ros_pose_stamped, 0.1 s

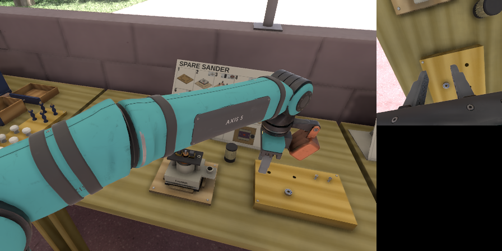R 619 -338 981, 0 1 -100, 99 17 0, 41. Camera 138 -316 1434, 73 32 -60, 41 -91 1
pose: {position: {x: 0.6190, y: -0.3385, z: 0.9808}, orientation: {x: -0.645, y: -0.764, z: -0.005, w: 0.004}}
gripper: {position: 0.0406}

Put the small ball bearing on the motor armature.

pose: {position: {x: 0.6321, y: -0.4144, z: 0.9304}, orientation: {x: -0.645, y: -0.764, z: -0.001, w: 0.001}}
